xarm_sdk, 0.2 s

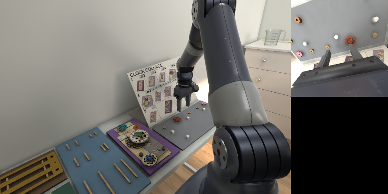R 462 -297 78, 0 0 -100, -2 100 0, 60. Base. Camera -15 310 537, 71 -54 -46, -63 -77 -7
arm.set_servo_cartesian([462.0, -297.5, 77.6, 179.9, -0.1, -179.0])
arm.set_gripper_position(466)
base.move(0.0, 0.0, 0.0)

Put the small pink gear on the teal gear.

arm.set_servo_cartesian([461.9, -353.2, 71.6, 180.3, -0.1, -179.0])
